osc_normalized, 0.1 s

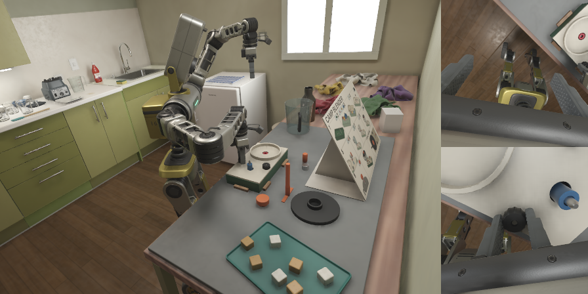R 313 -174 1020, 0 0 -100, 26 -97 0, 32. L 376 145 1311, 0 0 -100, 0 -100 0, 110. Base. Camera 383 -1108 1589, -15 87 -47, 99 10 -12

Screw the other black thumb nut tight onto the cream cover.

[0.000, 0.000, 0.000, 0.000, 0.000, -0.350, 0.61, 0.000, 0.000, 0.000, 0.000, 0.000, 0.000, -1.00, 0.000, 0.000, 0.000]
